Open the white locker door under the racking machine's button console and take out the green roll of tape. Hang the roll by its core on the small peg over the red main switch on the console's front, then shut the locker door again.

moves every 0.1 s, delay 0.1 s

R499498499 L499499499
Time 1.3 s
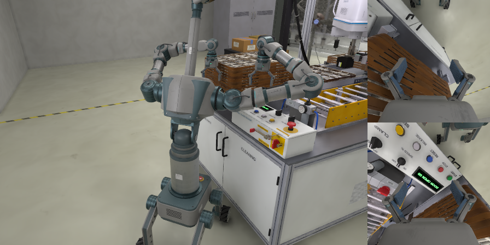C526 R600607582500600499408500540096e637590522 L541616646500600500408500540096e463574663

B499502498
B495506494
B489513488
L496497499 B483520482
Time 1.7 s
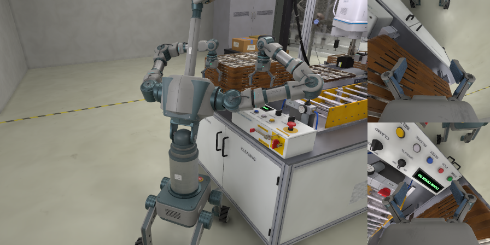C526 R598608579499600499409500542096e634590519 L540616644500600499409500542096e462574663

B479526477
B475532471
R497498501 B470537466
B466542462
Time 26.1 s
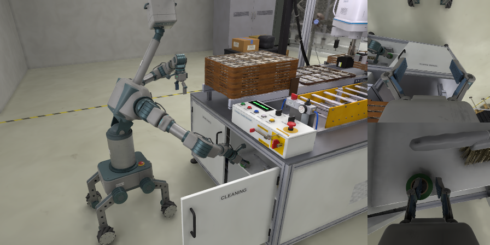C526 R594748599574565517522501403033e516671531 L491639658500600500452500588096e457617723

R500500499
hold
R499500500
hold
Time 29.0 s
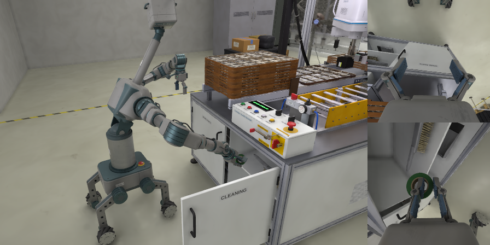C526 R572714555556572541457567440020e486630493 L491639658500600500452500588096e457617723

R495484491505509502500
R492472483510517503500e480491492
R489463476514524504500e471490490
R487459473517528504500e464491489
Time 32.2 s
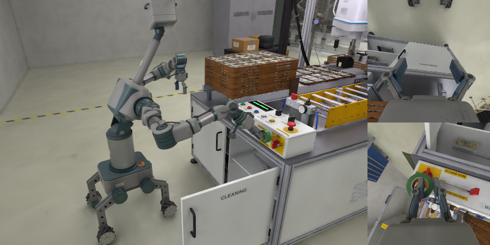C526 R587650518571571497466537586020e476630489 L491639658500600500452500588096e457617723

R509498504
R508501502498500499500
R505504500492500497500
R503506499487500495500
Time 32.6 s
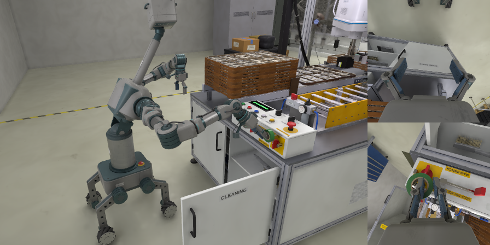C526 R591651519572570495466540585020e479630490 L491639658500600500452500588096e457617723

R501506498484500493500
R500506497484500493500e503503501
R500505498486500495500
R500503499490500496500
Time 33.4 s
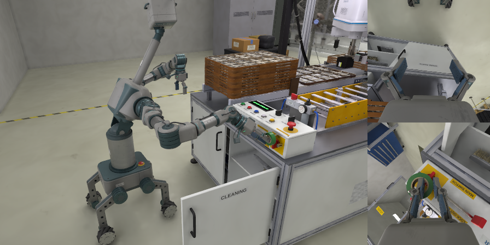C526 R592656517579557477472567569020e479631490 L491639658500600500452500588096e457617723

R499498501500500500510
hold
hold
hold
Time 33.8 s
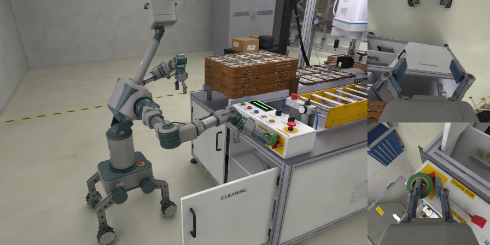C526 R592656517579557477472566569030e479631490 L491639658500600500452500588096e457617723

R497498499
R494498498
R490498497
R485499497
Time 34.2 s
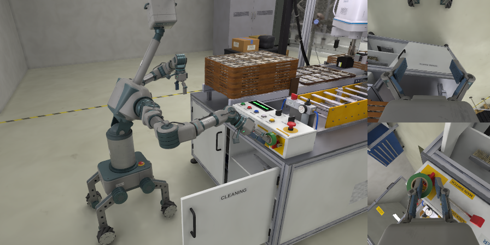C526 R589656516579557477472567569030e476630489 L491639658500600500452500588096e457617723

R480498495
R474495491
R473494490
R477494492
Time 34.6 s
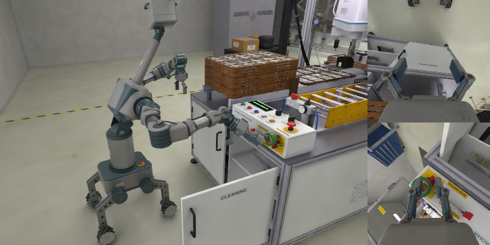C526 R579655513579556477473567569030e466627486 L491639658500600500452500588096e457617723

R486495496500500500500
R494497499
hold
R499498500
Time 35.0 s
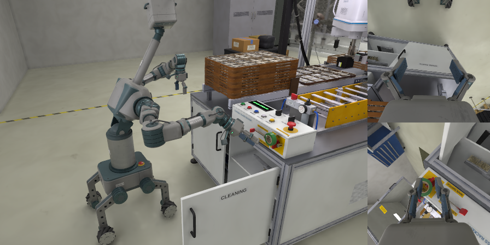C526 R577654512579556477473567569030e462627486 L491639658500600500452500588096e457617723

hold
hold
R498500494504503501497
R496503487508507502491
R493506477515511504500e498506499
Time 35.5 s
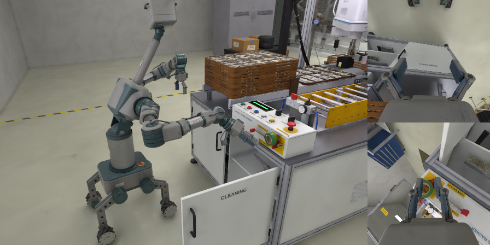C526 R576655509577559476475562574021e462626486 L491639658500600500452500588096e457617723

R492510470521515506493
R491512464525518507500
R490514461526519508495
R488514461526519509500
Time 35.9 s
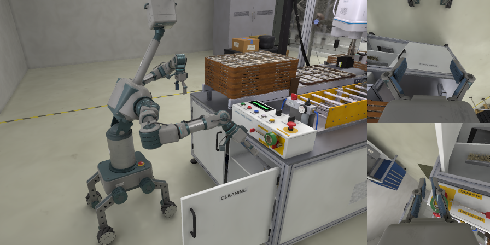C526 R573661494564574482492530595008e459628485 L491639658500600499452500588096e457617723

R486516463525517511500
R482520465521511514500e509507501
R477524467519506517500
R475528469517502518500
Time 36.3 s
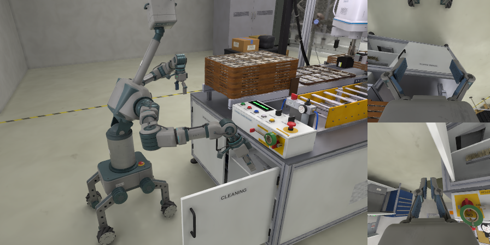C526 R566671478544590499508497600008e461630485 L491639658500600499452500588096e457618723

R474530472514500518503
R479532479511499515503
R485534486507499511503
R492535493503499505497
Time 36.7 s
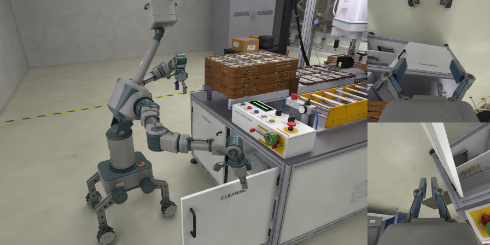C526 R558686468523596516509482598012e468632486 L491639658500600500452500588096e457618723

R497533498501500502500
R498524500
R499515500499500500500
R499506500
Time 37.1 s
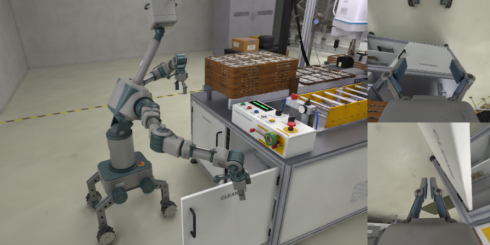C526 R557698468521596517510481598007e470633487 L491639658500600500452500588096e457618723

hold
hold
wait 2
R497498505
R494498510500499499500
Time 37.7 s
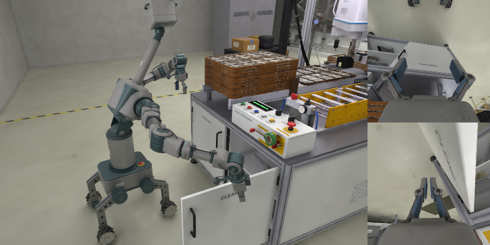C526 R557698468521596517510481598007e469633487 L491639658500600500452500588096e457618723

R491497517500497498500
R489497523500496498500e485500497
R487498528500494498500e483501497
R487498532500492497500e483501497
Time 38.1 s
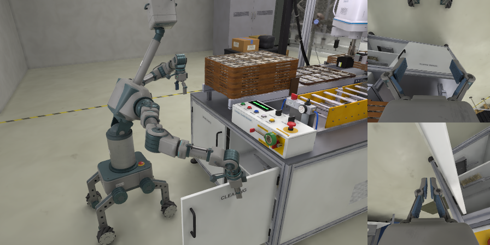C526 R553698476523596517505481598007e461633485 L491639658500600500452500588096e457618723

R486498536499488496500
R486498539499485494500
R488498541499484494500
R491498541498484494500
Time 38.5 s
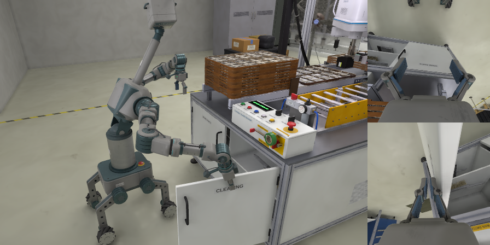C526 R547698491526594520485484598006e452632484 L491639658500600500452500588096e457617723

R494497541498484493500e496504500
R496497541498484493500e499505500
R499498541498484493500e503504500
R501498541498484493500e508502500
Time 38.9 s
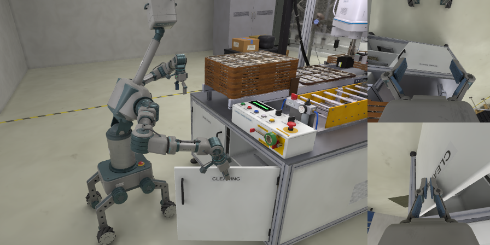C526 R545698509531592523461490591006e450633484 L491639658500600500452500588096e457618723

R503498542498486492500e511502500
R504497544498488492500e515502501
R505497546498490493500e518502501
R507498547499493493500e523503502
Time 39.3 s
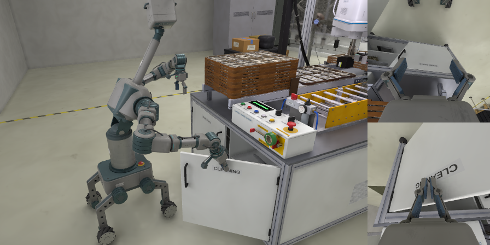C526 R547698530537589527441500581006e454633484 L491639658500600500452500588096e457618723

R509497549500495493500e526502502
R509497548500496493500e530503504
R512498546500496494500e533505505
R515497544500497494500
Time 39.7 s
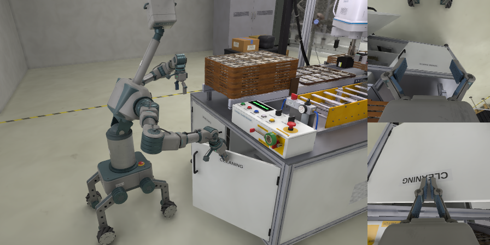C526 R550698548543586529437505577006e466635486 L491639658500600500452500588096e457618723

R517496541500497494500
R517497537500497494500
R518497533500498494500
R518497530500498495500
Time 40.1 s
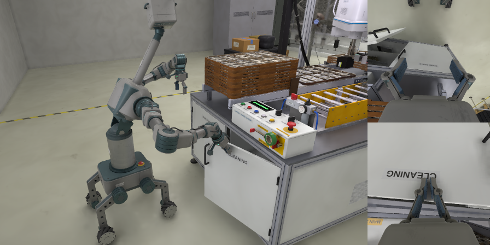C526 R558698566548582531434511574007e481636491 L491639658500600500452500588096e457617723

R518497527499498495500
R517498524499499495500
R516498521499499496500
R515497518500499497500
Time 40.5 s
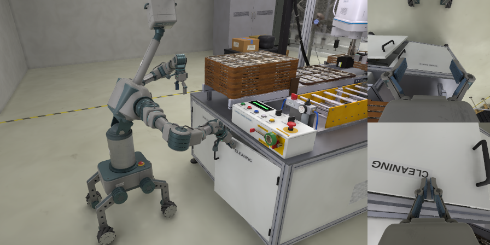C526 R567698578553579531433517573007e492637497 L491639658500600500452500588096e457617723

R513497515500499497500
R511497512499499497500
R508497508
R504498505500500499500
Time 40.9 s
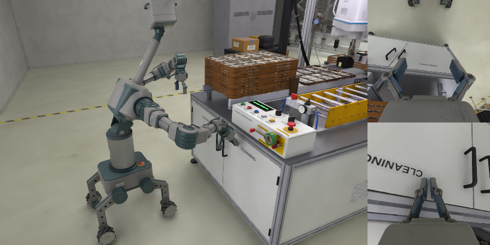C526 R572698583556577531433519572007e498638501 L491639658500600500452500588096e457617723

R501498502
hold
hold
R495495498500500499508
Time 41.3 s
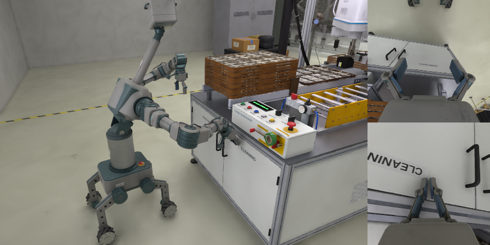C526 R573698584556577531433519572006e499638501 L491639658500600500452500588096e457617723

R490493496500500499531
R483489492
R477486489500500500540
R472483486500500500530
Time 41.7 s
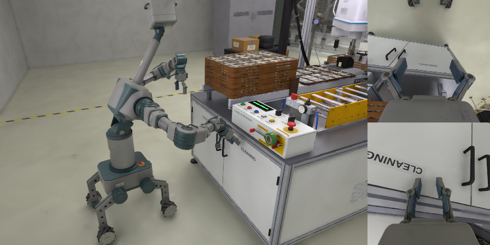C526 R566694581557576531433520572053e493637497 L491639658500600499452500588096e457617723

R469481486500500500535e474498485
R470482486e473501486
R474485488500500501523
R481488491
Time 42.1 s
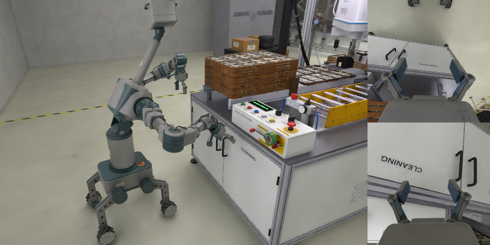C526 R554687574557576531434520572095e480637490 L491639658500600500452500588096e457617723

R487492494
R494496497
hold
hold
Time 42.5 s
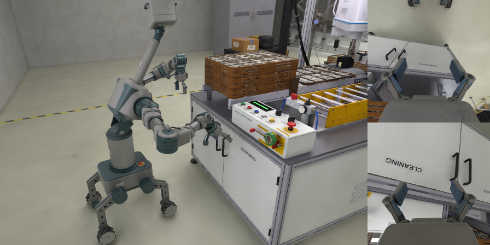C526 R551685573556577531433520572096e476636489 L491639658500600500452500588096e457617723

hold
hold
hold
hold
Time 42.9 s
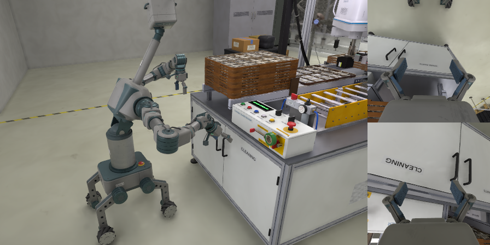C526 R551685573556577531433520572096e476636489 L491639658500600500452500588096e457617723

hold
hold
hold
hold
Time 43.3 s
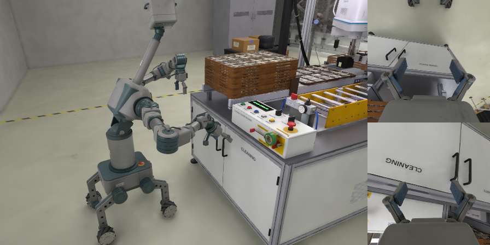C526 R551685573556577531433520572096e476636489 L491639658500600500452500588096e457617723

done
